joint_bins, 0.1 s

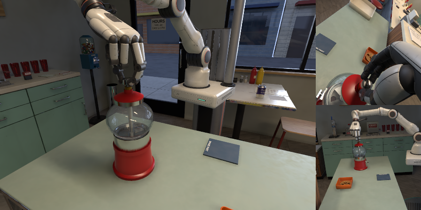R joints 3 41 53 -3 116 -140, 691 98 331, -1 0 -100, -16 99 0, 21, tips 21 46 176, 34 87 177, 9 88 177, -14 58 84, -30 57 76. Torso joints 589. Base. Camera 1019 505 450, -70 -61 -38, -65 76 -1

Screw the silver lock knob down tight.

129 115 148 142 99 160 11 128 126 130 128 129 129 128 130 129 128 128 128 128 129 126 128 128 128 128
